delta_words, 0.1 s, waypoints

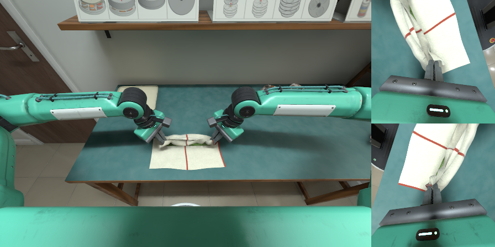R 117 457 294, -27 96 0, -58 -17 80, 3. L -94 455 292, 28 96 1, -56 17 -81, 2. Base. Head 0 50. Camera 1291, 0 77 64, 100 0 0

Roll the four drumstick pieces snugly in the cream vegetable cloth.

R down 7 near 7 tipnear 1 cw 1 open 3 L down 7 near 5 ccw 1 close 2 B501501500 E500499
